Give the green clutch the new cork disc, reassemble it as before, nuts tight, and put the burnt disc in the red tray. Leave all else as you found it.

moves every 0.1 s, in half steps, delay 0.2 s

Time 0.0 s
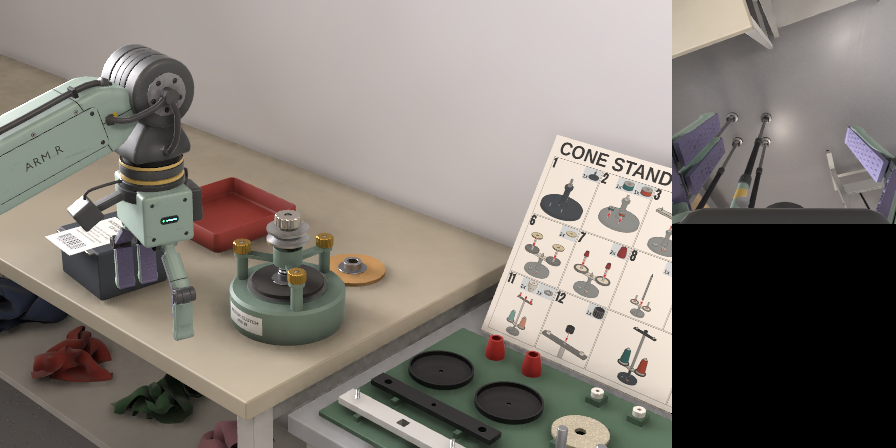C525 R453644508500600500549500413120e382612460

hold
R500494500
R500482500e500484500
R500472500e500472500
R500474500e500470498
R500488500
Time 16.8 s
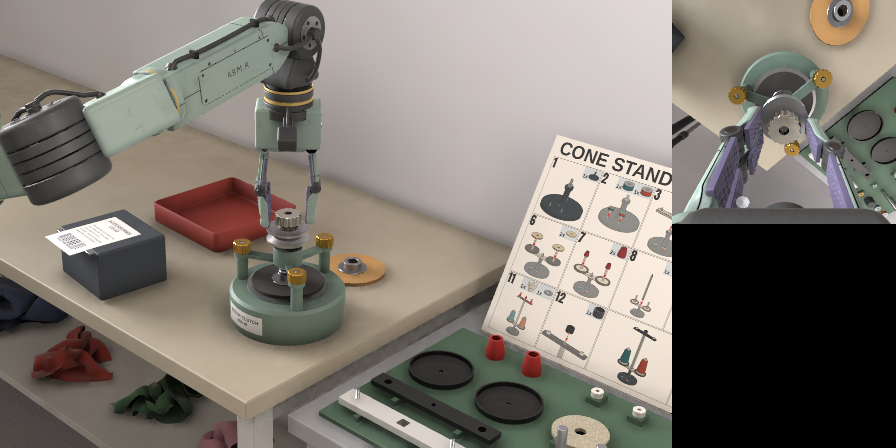C525 R483651592500600500600500491046e425605525

R500500500500618500500e500500500
R500500500500620500500e502504500
R500500500500620500500e498496500
R500500500500618500500e500500500
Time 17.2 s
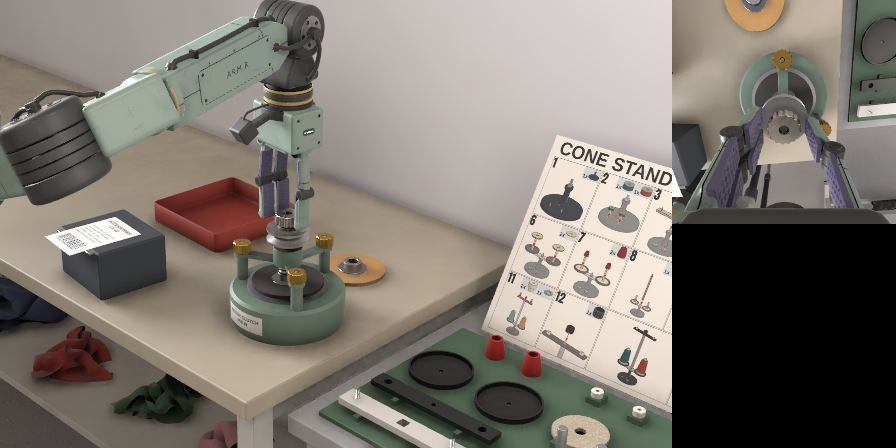C525 R483651592500600500556500417046e425606525

R500500500500618500500e502506498
R500500500500620500500e500500500
R500500500500616500500e502506498
R500500500500600500500
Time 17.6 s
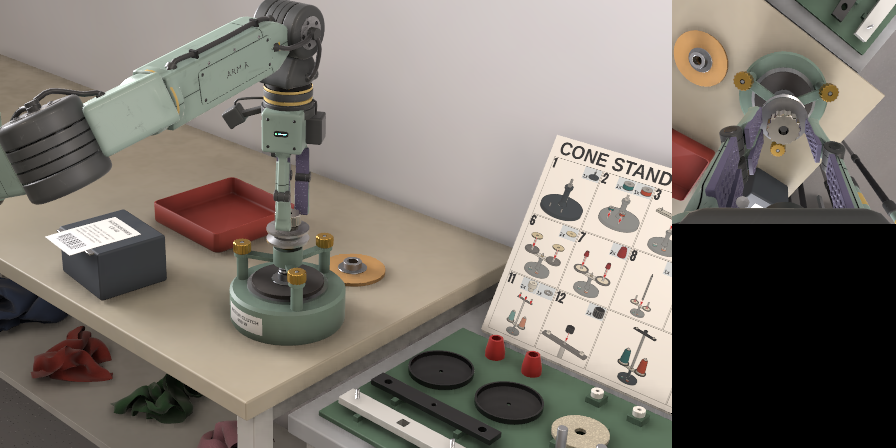C525 R483651592500600500472500404046e425606525

R500500500500570500480
R500500500500506500500
R500500500502438500500
R500500500500400500500
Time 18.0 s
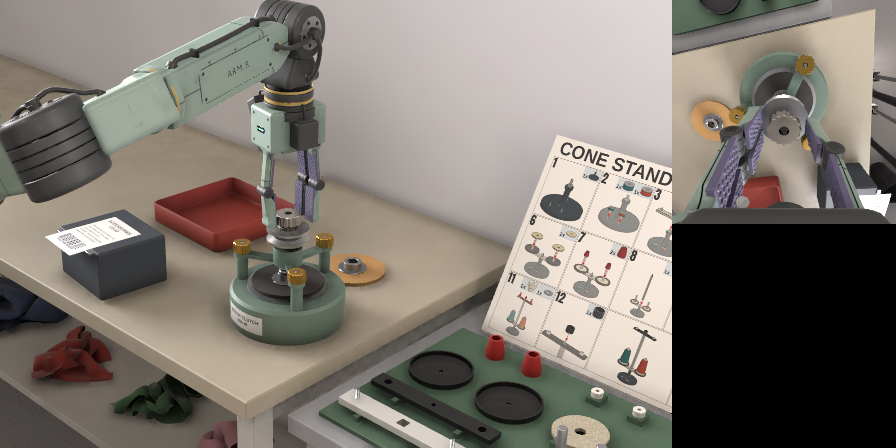C525 R483651592500600499416500446046e425605525

R500500500500386500500e518538498
R500500500500382500500e504510499
R500500500500382500500e502504500
R500500500500380500500e498496500
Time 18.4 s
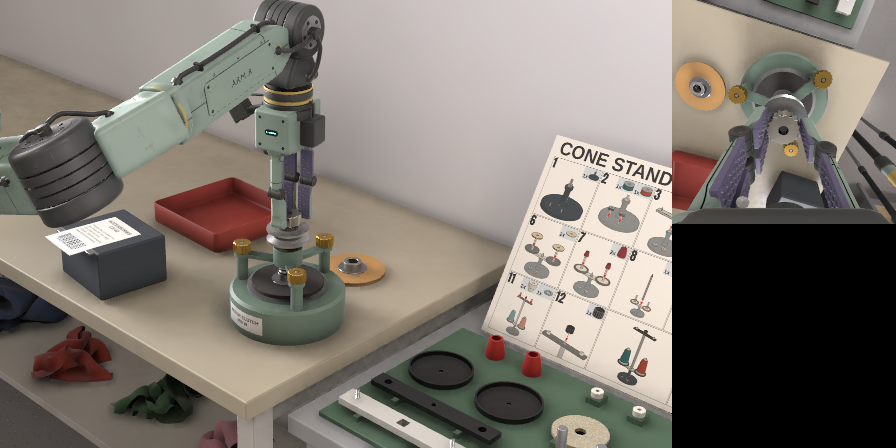C525 R483651592500600500463500407035e428612524

R500500500500380500500e502504500
R500500500500382500500e498496500
R500500500500380500500e502504500
R500500500500382500500e498496500
